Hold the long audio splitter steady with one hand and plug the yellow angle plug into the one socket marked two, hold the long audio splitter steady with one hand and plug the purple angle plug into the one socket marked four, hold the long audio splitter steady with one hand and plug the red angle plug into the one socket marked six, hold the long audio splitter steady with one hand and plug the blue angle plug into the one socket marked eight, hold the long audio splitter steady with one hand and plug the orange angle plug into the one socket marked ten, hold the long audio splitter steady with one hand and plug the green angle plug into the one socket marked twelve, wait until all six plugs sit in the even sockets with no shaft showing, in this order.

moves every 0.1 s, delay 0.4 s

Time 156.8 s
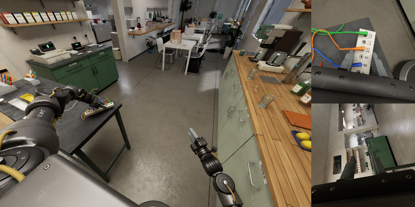C541 R556651352472500596501600500038e582647222 L399658417549580533556500417040e391576336 E524541

hold
hold
L500500500500500500500
hold
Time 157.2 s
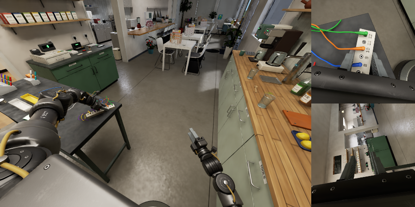C541 R556651352472500596501600500038e582647223 L399662417549581533556501417040e393579336 E524541

hold
hold
L500500500500500500515
hold
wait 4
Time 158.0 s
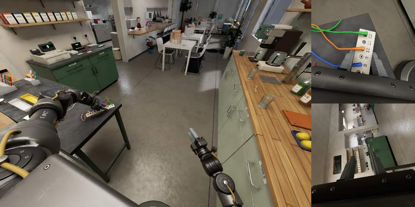C541 R556651352472500596501600500038e582647223 L399662417549581534556501417040e392578336 E524541

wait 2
L500500500
hold
L496494497499500500500
L492486494
L487479492
L486475490
L486469490
